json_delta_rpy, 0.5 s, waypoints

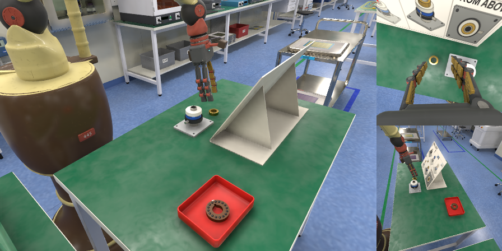R 465 378 104, 23 5 -97, 24 -97 1, 70. Camera 908 -298 486, -53 65 -55, 78 62 -3

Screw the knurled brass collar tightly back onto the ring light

{"arm": {"position": {"x": 1.6, "y": 23.5, "z": -52.8}, "rotation": {"roll": -2.9, "pitch": 13.3, "yaw": 2.8}, "grip": 0.42}}
